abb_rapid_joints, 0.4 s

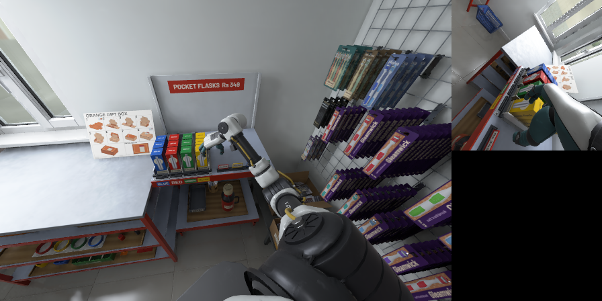R joints 27 37 98 58 -87 -50, 534 -373 172, 23 -16 -96, 57 82 0, 70, tips 15 4 125, 24 89 125, 7 89 126, -10 41 65, -21 39 59. Torso joints 422. Base. Head -40 40. Camera 60 -59 674, 58 -49 -65, -64 -77 0
MoveAbsJ [27.3,37.3,98.1,58.0,-87.3,-49.8], vmax, fine, tool0;
g_MoveTo 70.2;
Set_thumb [15.2,4.0,124.6];
Set_index [24.1,89.1,125.3];
Set_middle [6.8,89.1,125.5];
Set_ring [-10.0,40.7,65.5];
Set_little [-21.4,39.0,59.4];
Set_torso [422.3];
Set_base [0.0,0.0,0.0];
Set_head [-40.0,40.2];

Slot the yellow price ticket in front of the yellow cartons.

MoveAbsJ [3.7,56.4,97.4,71.4,-52.4,-66.0], vmax, fine, tool0;
g_MoveTo 70.3;
Set_thumb [15.3,3.9,124.6];
Set_index [24.0,89.3,125.3];
Set_middle [6.8,89.2,125.6];
Set_ring [-10.0,41.0,64.8];
Set_little [-20.8,39.0,58.7];
Set_base [0.1,-0.1,0.0];
Set_head [-39.8,40.1];
